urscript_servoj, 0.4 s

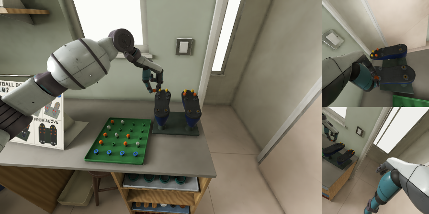R joints 105 82 -17 124 -85 110 -142, 469 -433 469, 0 0 -100, 100 0 0, 119, tips 21 -14 152, 30 130 154, 6 130 155. L joints 109 38 -61 92 88 -75 -11, 806 71 217, -1 -1 -100, -47 88 -1, 0, tips 22 -44 153, 24 -74 155, 9 -56 78. Torso joints 368. Base. Head 3 36. Camera 244 4 514, 81 4 -59, 5 -100 0
servoj([1.8389, 1.4321, -0.3026, 2.1640, -1.4761, 1.9150, -2.4720]) # right
rq_move(0) # right
set_thumb([0.021, -0.014, 0.152]) # right
set_index([0.030, 0.130, 0.154]) # right
set_middle([0.006, 0.130, 0.155]) # right
servoj([1.9073, 0.6545, -1.0585, 1.6018, 1.5350, -1.3076, -0.1954]) # left
rq_move(254) # left
set_thumb([0.022, -0.044, 0.153]) # left
set_index([0.024, -0.074, 0.155]) # left
set_middle([0.009, -0.056, 0.078]) # left
set_torso([0.368])
set_base([0.000, 0.000, 0.0000])
set_head([0.0528, 0.6278])

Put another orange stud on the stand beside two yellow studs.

servoj([1.8414, 1.4291, -0.3021, 2.1642, -1.4756, 1.9173, -2.4692]) # right
servoj([1.9377, 0.4915, -1.1041, 1.4173, 1.4827, -1.2662, -0.2248]) # left
rq_move(255) # left
set_thumb([0.024, -0.059, 0.148]) # left
set_index([0.027, -0.059, 0.150]) # left
